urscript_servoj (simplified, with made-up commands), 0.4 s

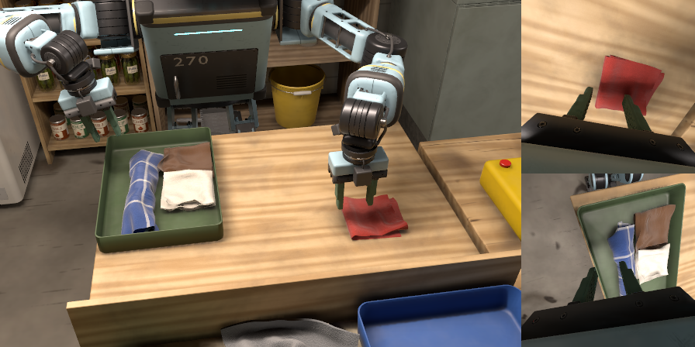R joints 143 66 -103 124 109 -81 56, 416 -256 132, 0 23 -97, 0 97 23, 40. L joints 116 30 -81 62 83 -96 31, 650 267 60, -1 3 -100, 0 100 3, 54. Torso joints 370. Base. Camera 1494 -39 832, -78 10 -62, 14 99 -1
right: servoj([2.4953, 1.1516, -1.7961, 2.1589, 1.9091, -1.4087, 0.9814])
right: rq_move(162)
left: servoj([2.0293, 0.5259, -1.4204, 1.0779, 1.4426, -1.6746, 0.5466])
left: rq_move(130)
set_torso([0.370])
set_base([0.000, 0.000, 0.0000])

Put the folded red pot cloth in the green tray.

left: servoj([2.0221, 0.5267, -1.4214, 1.0751, 1.4367, -1.6660, 0.5307])
set_base([0.000, 0.000, -0.0001])
